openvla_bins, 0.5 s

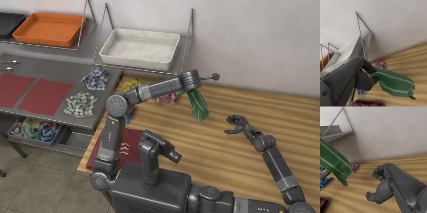R 332 94 1337, -70 15 69, 33 -80 50, 51, tips 15 14 124, 21 79 125, 4 80 126, -13 80 122, -28 83 110. L 136 -84 1247, 9 54 84, 12 83 -55, 3, tips 14 -42 122, 20 -59 125, 5 -60 125, -13 -54 122, -28 -57 109. Base. Camera 1293, -10 -62 -78

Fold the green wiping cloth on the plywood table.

114 125 127 129 117 162 136 128 128 128 128 129 128 128 128 128 128 128 128 128 128 128 123 126 131 126 110 106 0 128 128 128 128 128 128 128 128 128 128 128 128 128 128 128 128 128 128
